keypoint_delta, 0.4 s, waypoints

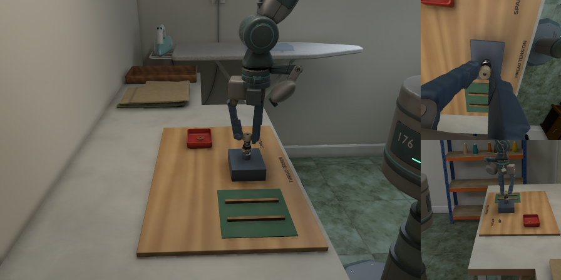R 102 362 741, 0 100 0, 98 0 -18, 23. Camera 472, 0 45 89, 100 1 0

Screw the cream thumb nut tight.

R495500492531500510465500490
